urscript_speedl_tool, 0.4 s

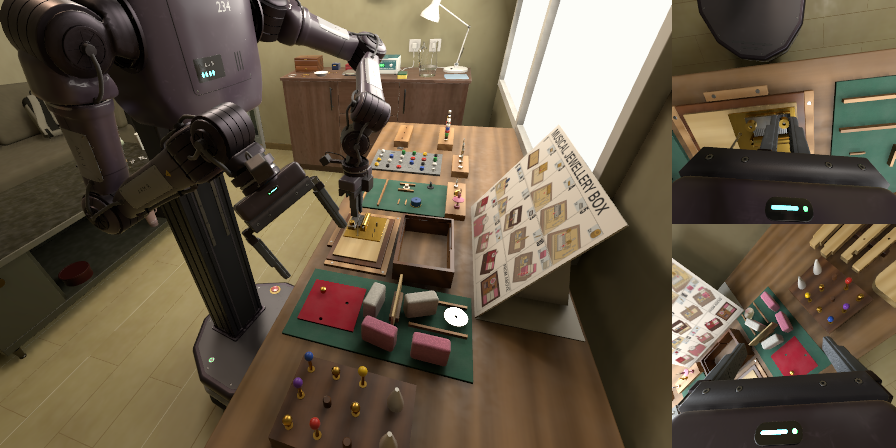R -55 320 383, 52 82 -22, -74 32 -59, 110. L 32 503 749, 0 100 0, 49 0 87, 14. Base. Camera 550, -3 59 81, 100 5 0

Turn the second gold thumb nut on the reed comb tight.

speedl(in_tool([0.000, 0.000, 0.000, 0.00, 0.00, 0.00]), a=5) # right
rq_move(0) # right
speedl(in_tool([-0.001, -0.001, -0.001, 0.00, 0.00, 2.00]), a=5) # left
rq_move(236) # left
set_base([0.000, 0.000, 0.000])
